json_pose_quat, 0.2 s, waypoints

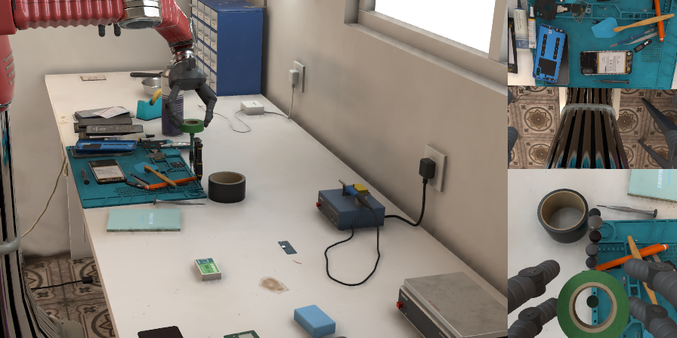R 542 -128 152, 0 -58 -82, -100 0 0, 52, tips 18 -34 147, 18 34 146, -18 35 147, -18 -35 147. L 349 -11 372, 0 0 -100, 0 -100 0, 126, tips 18 74 147, 18 -74 147, -18 -74 147, -18 74 147. Camera 96 -2028 735, 29 89 -34, 95 -30 3
{"right": {"position": [0.542, -0.128, 0.152], "rotation": [0.215, 0.675, -0.673, 0.213], "gripper": 0.052, "thumb": [0.018, -0.034, 0.147], "index": [0.018, 0.034, 0.146], "middle": [-0.018, 0.035, 0.147], "ring": [-0.018, -0.035, 0.147]}, "left": {"position": [0.349, -0.011, 0.372], "rotation": [0.000, 1.000, 0.000, -0.001], "gripper": 0.126, "thumb": [0.018, 0.074, 0.147], "index": [0.018, -0.074, 0.147], "middle": [-0.018, -0.074, 0.147], "ring": [-0.018, 0.074, 0.147]}}

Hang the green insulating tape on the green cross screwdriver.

{"right": {"position": [0.542, -0.128, 0.123], "middle": [-0.018, 0.017, 0.143], "ring": [-0.018, -0.018, 0.144]}, "left": {"position": [0.349, -0.010, 0.372]}}
